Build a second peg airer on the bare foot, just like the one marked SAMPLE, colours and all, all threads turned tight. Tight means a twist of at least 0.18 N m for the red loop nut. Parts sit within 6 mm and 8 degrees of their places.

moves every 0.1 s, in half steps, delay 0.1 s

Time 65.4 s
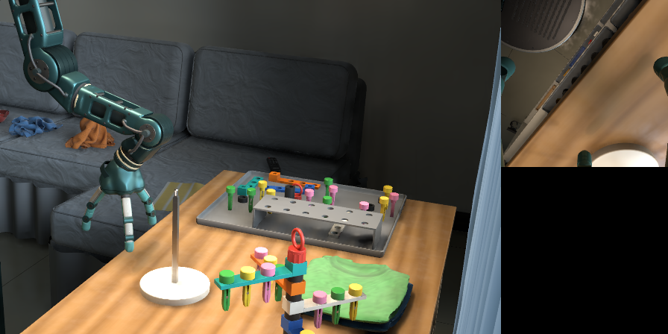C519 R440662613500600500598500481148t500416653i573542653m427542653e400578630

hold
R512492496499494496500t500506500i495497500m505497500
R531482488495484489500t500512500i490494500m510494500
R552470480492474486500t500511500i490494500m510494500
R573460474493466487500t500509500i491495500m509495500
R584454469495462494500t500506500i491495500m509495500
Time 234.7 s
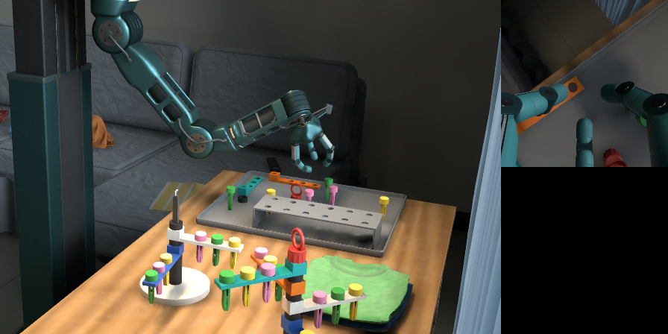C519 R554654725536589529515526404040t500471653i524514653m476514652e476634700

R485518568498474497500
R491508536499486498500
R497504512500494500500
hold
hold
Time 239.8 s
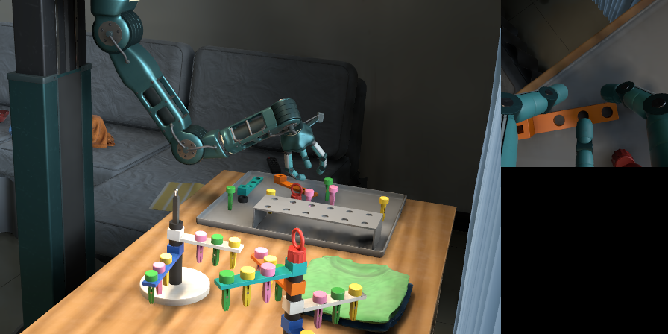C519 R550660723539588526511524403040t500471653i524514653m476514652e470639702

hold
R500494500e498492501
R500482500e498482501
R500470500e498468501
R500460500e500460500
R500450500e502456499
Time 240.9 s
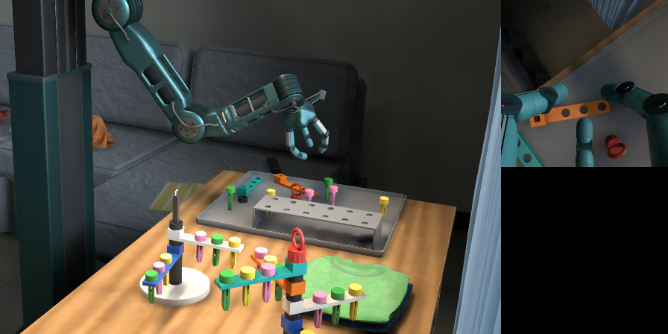C519 R550643723539588526511523403040t500471653i524514653m476514652e471623702

R500458500e498458501
R500458500e500458500
R500460500e500460500
R500460500e500460500
R500460500e500460500
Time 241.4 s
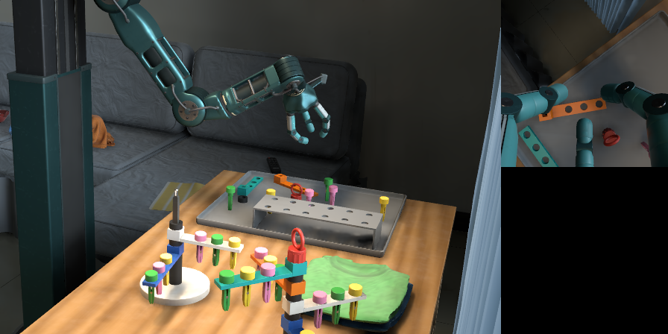C519 R550632723539588526511523403040t500471653i524514653m476514652e470612702

R499458498e500460500
R499460498e500460500
R500464500e498460501
R500470500e496460501
R500482500e496472501
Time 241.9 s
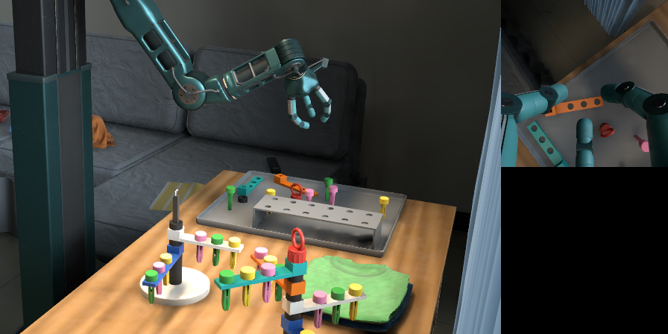C519 R550621723539588526511524403040t500471653i524514653m476514652e470602702

R500494500
hold
hold
hold
hold
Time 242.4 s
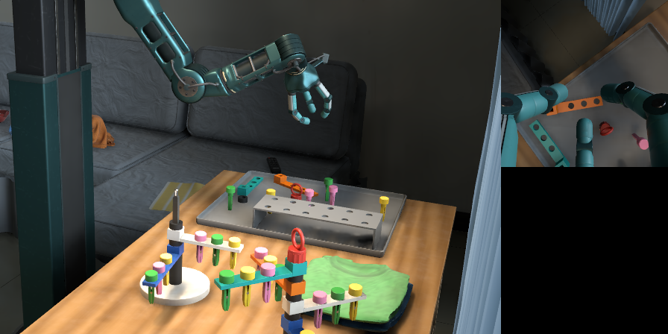C519 R550619723539588526511524403040t500471653i524514653m476514652e470598702

R490516507493492500500
R480536517484482499500
R470558527479470498500
R463568531474464499500
R460574529471460501500
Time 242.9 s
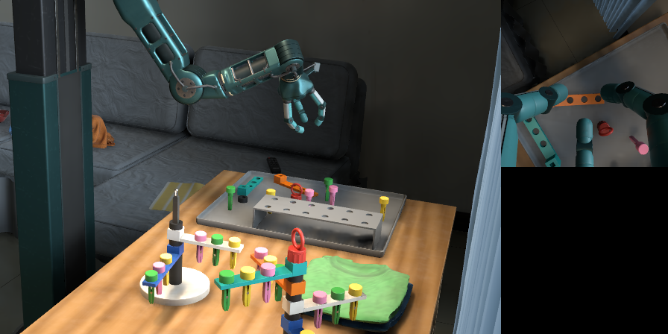C519 R546628726536591521527512404040t500471653i524514653m476514652e468600704

R458576531471458501500
R458576528471460501500
R457574526471462501500
R466560522477466502500
R475546516484474502500
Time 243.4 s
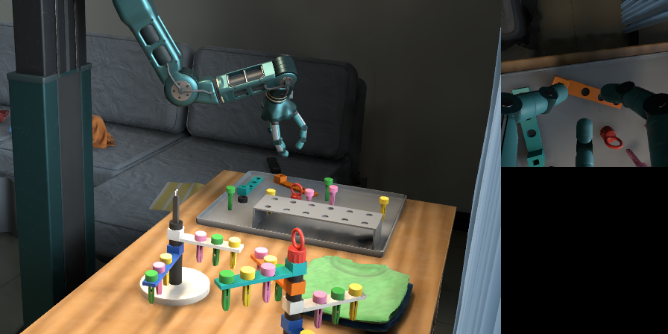C519 R534649734530595509559488420040t500471653i524514653m476514652e463603712

R486524508
R494506502498496501500
hold
hold
R503502500496502515500
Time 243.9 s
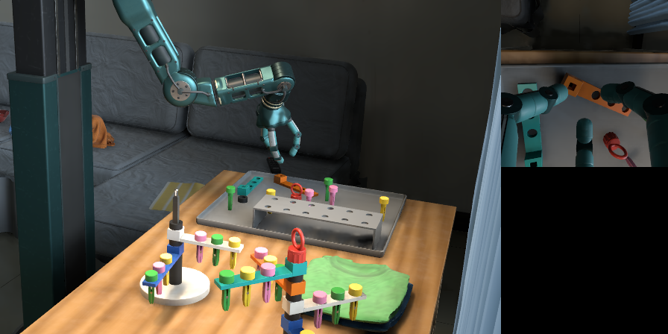C519 R532653735529596507566485427040t500471653i524514653m476514652e462604714

R506508501494502529500
R507518503494500529500
R503532500495500521500
R500542500497500512500
R498548501
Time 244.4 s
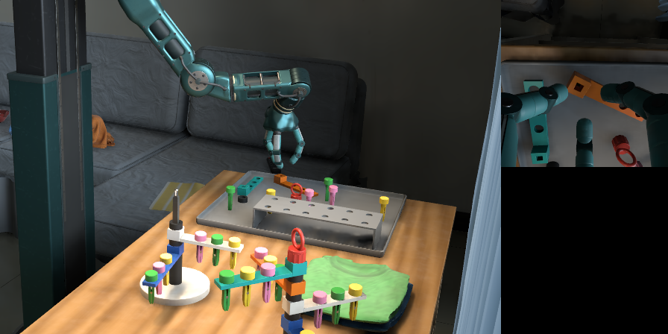C519 R532659735509600502568495427040t500471653i524514653m476514652e472597715

R498550501
R500546500
R502528499
hold
hold
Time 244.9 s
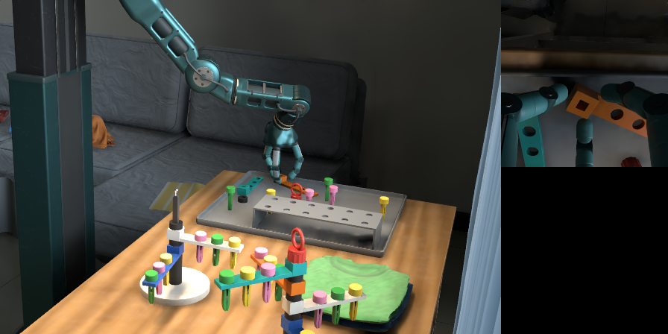C519 R532669735508600502568496427040t500471653i524514653m476514652e475594716

hold
Rt500503500i497498500m502499500
Rt500505500i495497500m504498500
Rt500505500
Rt500505500i495497500m504498500
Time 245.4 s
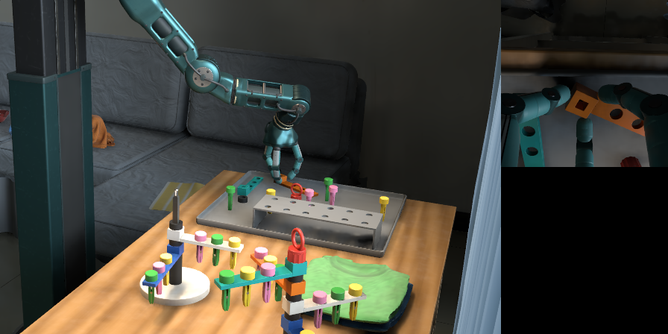C519 R532669735508600502568496427033t500475653i521512653m478513652e475594716

Rt500505500i495497500m504498500
Rt500501500i499499500m502499500
Rt500503498i495497497m504497498
Rt500507497i491495495m509495496
Rt500509496i488493494m512493494
hold
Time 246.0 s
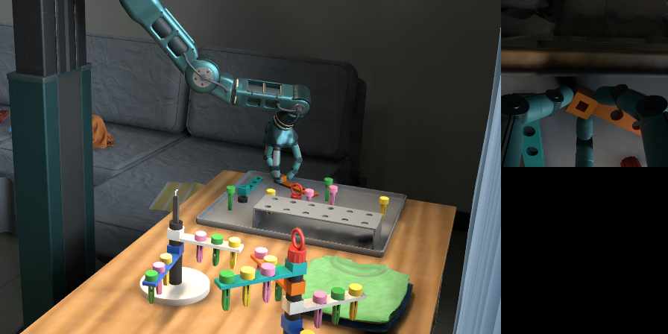C519 R532669735508600502568496427028t500478652i519511653m480512653e475595716

hold
R497480490500496490500t500505498i492496496m508496496
R495460479500492480500
R487456462498486467500i491495496m508495496
R482460449497482455500t500506498i490495496m510494496
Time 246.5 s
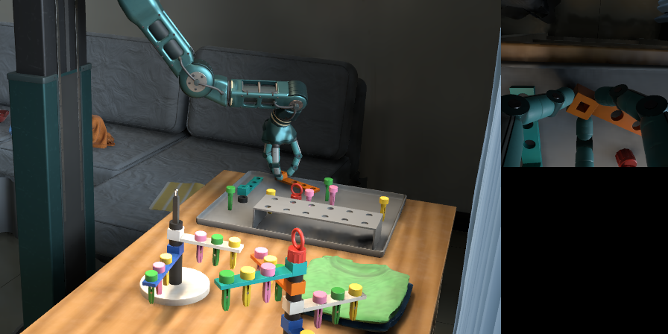C519 R532665733515599502569491429027t500479652i518511652m480511652e470599714

R476460436492480449500t500507497i489494495m511494495
R473454426487476445500m512494495
R471450420477474448500
R469446413469476453500
R467446413460478462500
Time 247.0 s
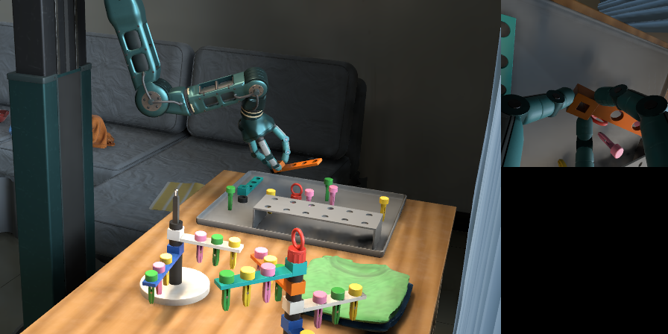C519 R527652716557582501570453446027t500479652i518510652m480511652e442611710

R464446413453478470500
R464448410448480479500
R464448410445484485500
R465450411441486493500
R466450409440486502500
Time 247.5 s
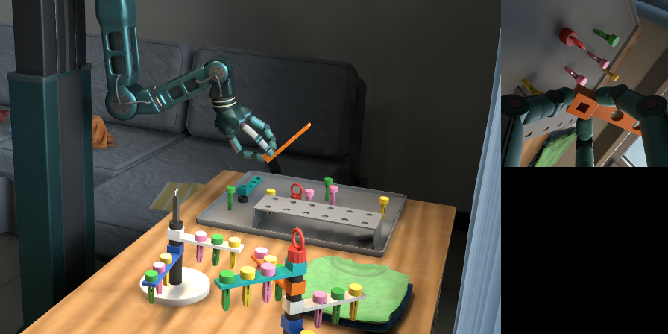C519 R518637692576563485561422486027t500479652i518510652m480511652e425613710

R468452407439488512500
R468456405441488521500i489495495
R471458402444488528500i488495495
R472460400449488535500i488495495
R476464399457486543500i488495495
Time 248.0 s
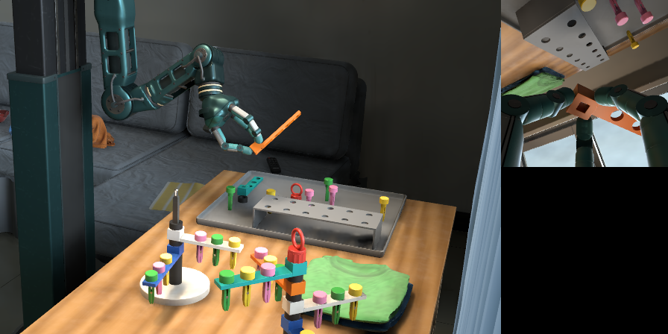C519 R509625667572559464569436534027t500479652i518510652m480511652e425614710

R477468396469484552500i488495495
R478472395478482558500i488495495
R477474393486480559500i488495495
R474476393493478559500i488495495
R471480392500476554500i488495495
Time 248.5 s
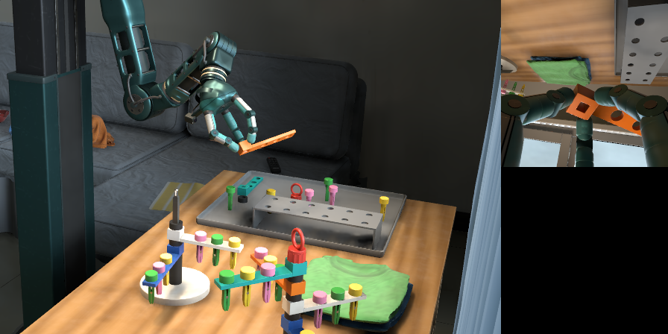C519 R502618640548577458579483559026t500479652i518510652m480511652e442610700

R469482392506474550500i488496495
R466484391510472545500i488496495
R463488394513470542500i488496495
R461490395517470537500i488496495m512494494
R457492396520470530500i488496495m512494494
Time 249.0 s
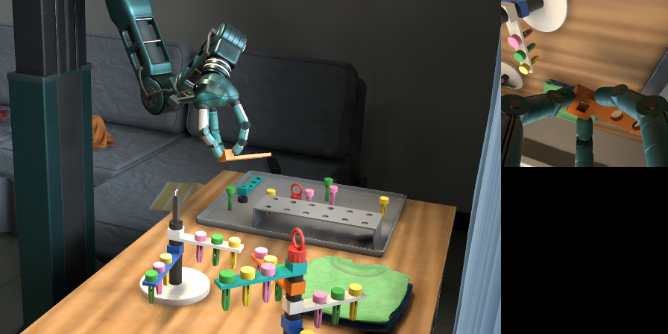C519 R493614612519594472562510578026t500479652i518510652m480511652e455600679

R452492396522470526500i488496495m512494494
R447494400524470522500i488496495m512494495
R444496402526470518500i488496495m512494495
R447498413523474515500i488496495m512494495
R456498428520478510500i488496495m512494495
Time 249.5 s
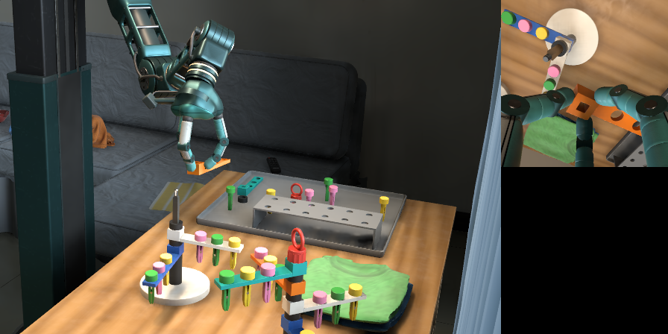C519 R479613586499600497536503593026t500479652i518510652m480511652e455584655

R473498456514486505500i488496495m512494495
R489498481i488496495m512494495
Ri488496495m512494494
R501500502497500500500i488496495m512494494
Ri488496495m513494494
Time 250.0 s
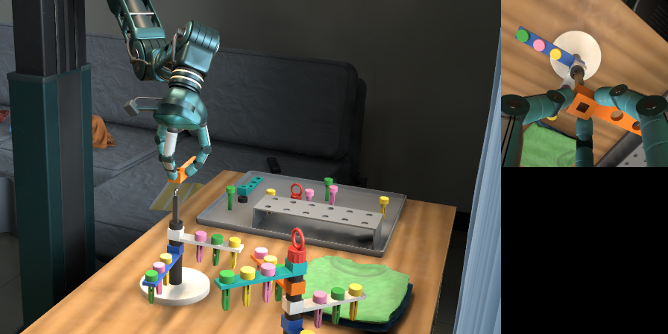C519 R472612576494600507526495596026t500479652i518510652m480511652e453574646

R500500500t500506498i489497496m512495495
R499504498499500498500t500503499i491498497m509496496
R496510498498500497500i491498497m509496496
R496518498498500497500i491498497m509496496
R499526498i491498496m510496496
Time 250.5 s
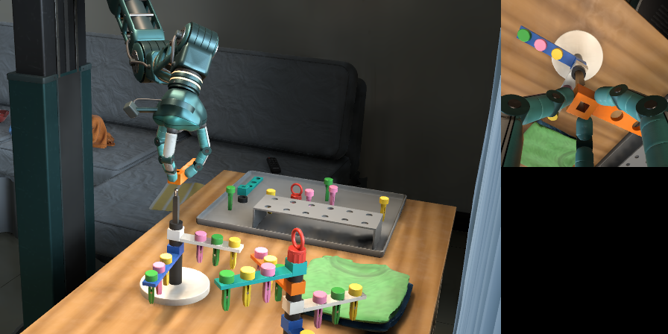C519 R472613576495600505526496597027t500479652i518511652m480511652e452575646

R500532500i491498496m510496496
R500532500i491498496m510496496
R500536500i491498497m510496496
R500546500i491498497m510496496
R498556501i491498497m510496496
